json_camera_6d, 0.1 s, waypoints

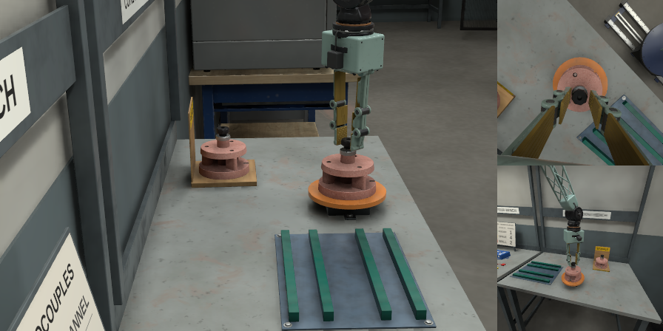R 231 -67 1639, 1 94 35, 59 28 -76, 42. Base. Camera 683, -2 -94 -35
{"arm": {"position": [0.231, -0.067, 1.639], "rotation": [0.806, -0.219, 0.549, 0.591, 0.278, -0.757], "gripper": 0.042}, "base": [0.000, 0.000, 0.000]}

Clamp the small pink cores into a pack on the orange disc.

{"arm": {"position": [0.231, -0.066, 1.639], "rotation": [0.556, -0.298, 0.776, 0.831, 0.187, -0.523], "gripper": 0.042}, "base": [0.000, 0.000, 0.000]}
